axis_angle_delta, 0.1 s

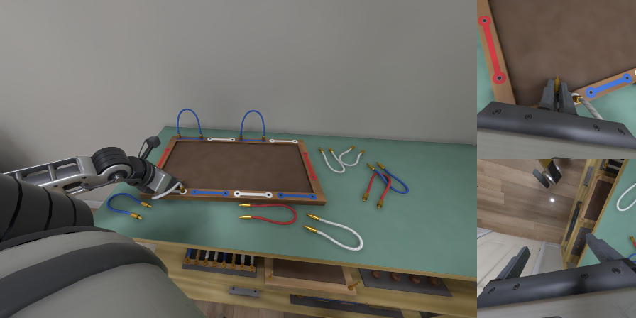R 300 -290 1054, 0 0 -100, 56 83 0, 110. L 298 425 875, 59 2 -81, 4 -100 0, 12. Base. Head 35 41. Camera 109 49 1300, 61 44 -66, 58 -81 0

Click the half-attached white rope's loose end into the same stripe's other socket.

right position: 0.0 0.0 0.0
left position: 0.0 0.0 0.3; rotation: -0.15 0.99 0.00 1.1; gripper: 0.0
